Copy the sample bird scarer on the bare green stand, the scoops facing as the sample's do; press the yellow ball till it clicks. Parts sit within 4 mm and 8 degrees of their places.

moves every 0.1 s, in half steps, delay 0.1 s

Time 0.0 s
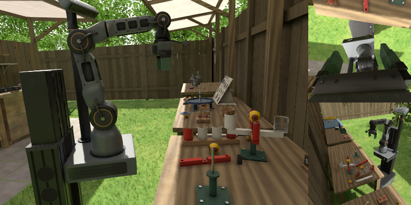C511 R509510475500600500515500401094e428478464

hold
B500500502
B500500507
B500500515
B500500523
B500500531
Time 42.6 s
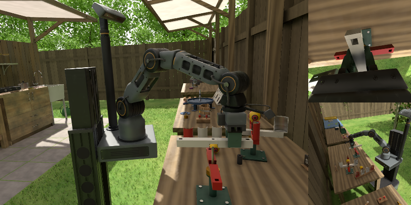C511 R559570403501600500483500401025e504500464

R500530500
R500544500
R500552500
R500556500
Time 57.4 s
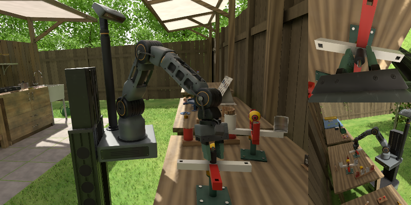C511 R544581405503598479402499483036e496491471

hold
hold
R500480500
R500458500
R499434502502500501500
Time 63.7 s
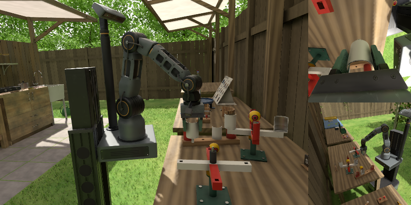C511 R535574456499600501401499512053e479478497

R460482397497504501500
R460480397498504499500
R460480397498504499500
R461480395499504502500
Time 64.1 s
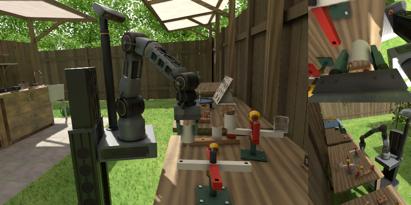C511 R527570435500600500401500515053e479479491

R460482400499504502500
R465486409
R476502435497502501500
R487514461499502502500
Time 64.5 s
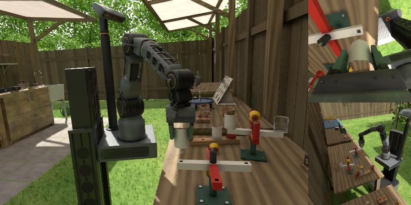C511 R519567415500600500401500517053e481481482

R495514484
hold
hold
hold
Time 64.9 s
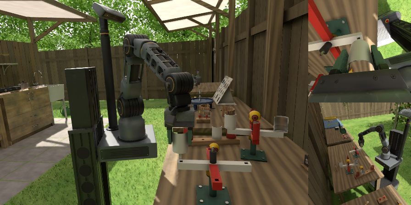C511 R518569412499600500402499518053e482483479

R502508501
R502516501
R502518501
R502516501
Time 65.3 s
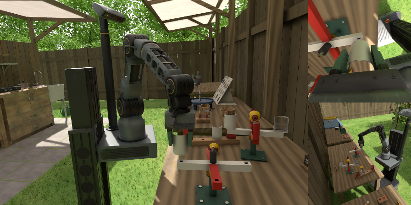C511 R518570412499600500402499518053e482483478

R500518500
R500522500
R500524500
R500522500
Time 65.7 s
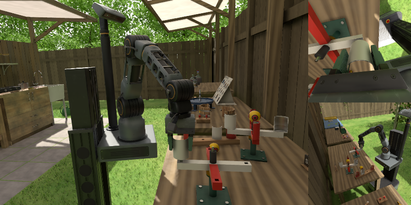C511 R518575412499600500402499518053e483484477

hold
R500504500
hold
hold
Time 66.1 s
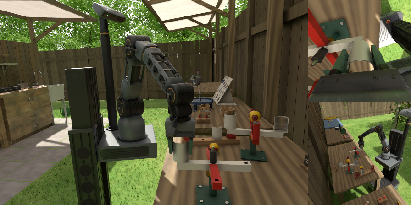C511 R518577412499600500402499518053e484484475

R500500500500500500513
hold
hold
hold
hold
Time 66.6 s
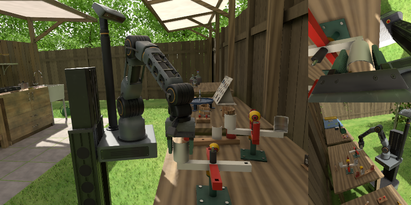C511 R518577412499600500402499518057e484484475

hold
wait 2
R500482500
R500460500
R500432500
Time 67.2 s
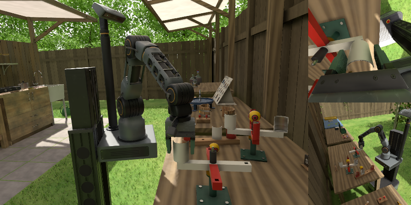C511 R518576412499600500402499518066e483484476

R504420505500498500500
R519432533
R538458565500496500500
R552478586500496500500
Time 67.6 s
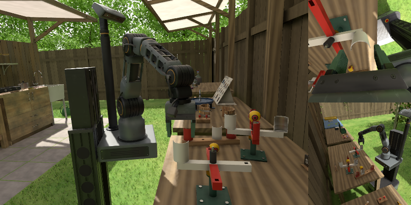C511 R520562414499600500401499517066e480481482

R555490593500496500500
R554494594
R555496597503496499500
R557496598503496499500
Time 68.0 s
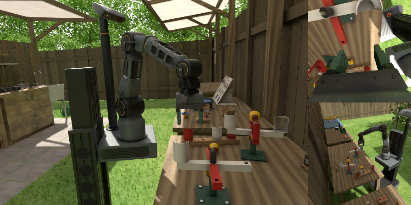C511 R529559431499600499401499514066e479479492

R557496598501496498500
R555494597500496500500
R555494597502496501500
R558496596503496499500
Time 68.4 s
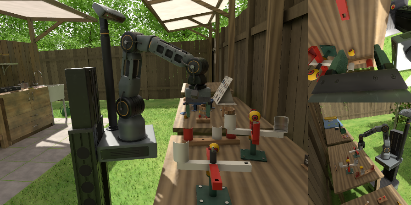C511 R541557451499600499401499511066e478478498

R558496596501496498500
R557496598501496498500
R557496598
R558500596502496501500
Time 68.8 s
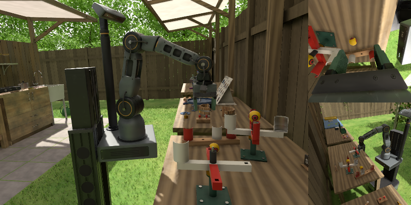C511 R554556473499600499400499508066e480478501

R556508595502496501500
R554522594501496498500
R551538591501496498500
R549556583
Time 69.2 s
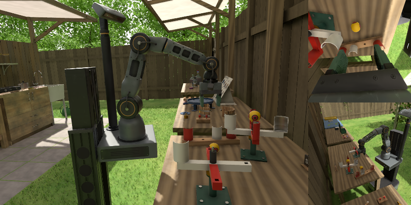C511 R566557493499600499400499505066e487479503

R546570575502498501500
R540580566
R535588562501498498500
R532588555501498498500
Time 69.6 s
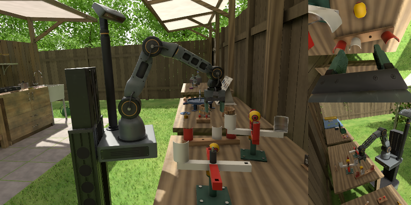C511 R575571509498600499400498504066e500484507

R530582550501498498500
R523564537
R515544526
R507522513
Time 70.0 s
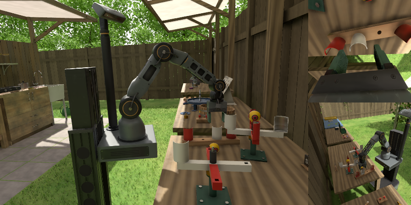C511 R581587519499600499400499502066e512491511

hold
hold
hold
R501516498500498500500
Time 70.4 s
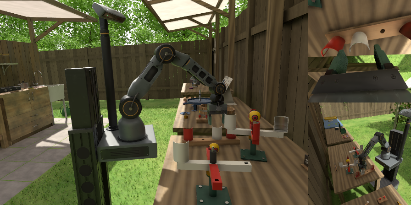C511 R582590521499600500400499502066e513492512

R500532496
R500544496
R499546497500500500493
R500544500
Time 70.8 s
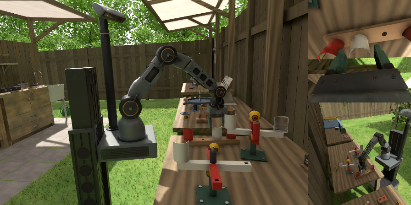C511 R582595520499600500400499501066e516494512

R500536500
R500520500
R500506500500500500493
hold
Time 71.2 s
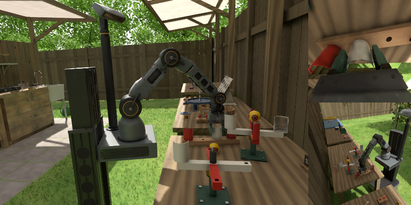C511 R582603520499600500400499501059e520497512

R500500500500500500493
hold
R498500499500500500493
hold
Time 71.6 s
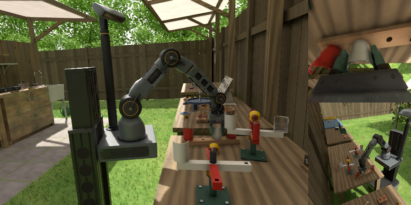C511 R582603520499600500400499501053e520497512

hold
hold
R502480501
R500458500500498500500
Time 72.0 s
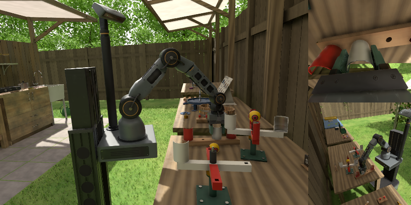C511 R582603520499600500400499501053e520497512

R496432498500490500500
R492420489500480500500
R472430463500460500500
R450452433499442502500
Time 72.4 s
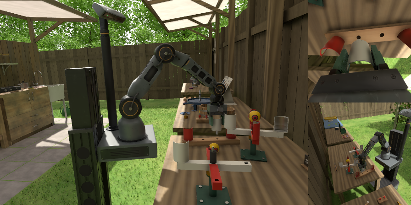C511 R581588519500600500400500491053e513492511

R438464417499432502500
R437468414500430500500
R437468414500430500500
R437468414499430502500
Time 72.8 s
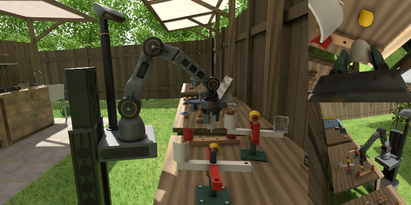C511 R568580502500600500417500445053e500484505

R438468413499430502500
R442468413499428502500
R455468410500428500500
R470468407498428499500
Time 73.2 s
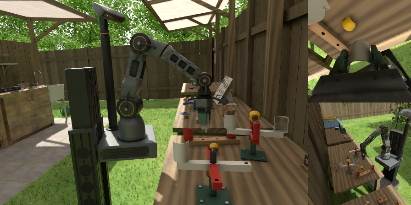C511 R555574484500600500455500411053e487479501

R487468405497428501500
R506468404497428501500
R522470403500428500500
R536470402500428500500
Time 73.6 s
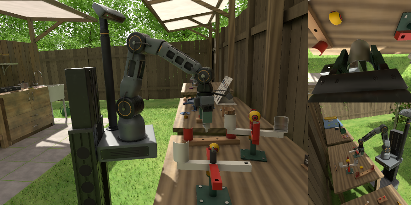C511 R553567464500600500506500400053e485479498

R544468401500430500500
R547470403498430499500
R547472403498430499500
R544476401498430499500
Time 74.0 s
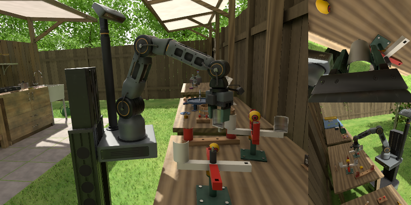C511 R562560444500600501554501416053e494483489

R538488398500432500500
R531500394500436500500
R522518394498442499500
R512532397499448497500
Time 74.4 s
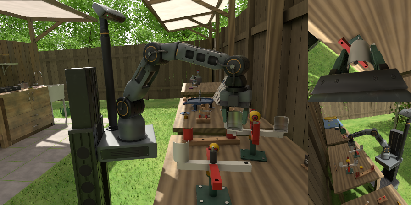C511 R569558422500600502587501451053e504493476

R502542406498456499500
R497546417498466499500
R496540439500476500500
R497528460500486500500
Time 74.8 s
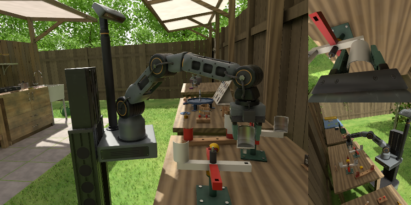C511 R570566403500600502598500478053e510505463

R499512481498494499500
R500504496498498499500
hold
R500500500
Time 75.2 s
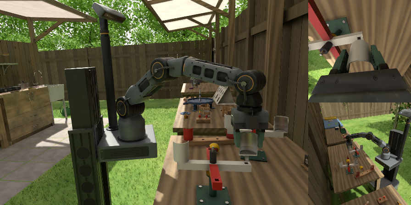C511 R569569400500600501598500483053e511509460

R500500500
R499506502
R499514502
R499516502
R500518500
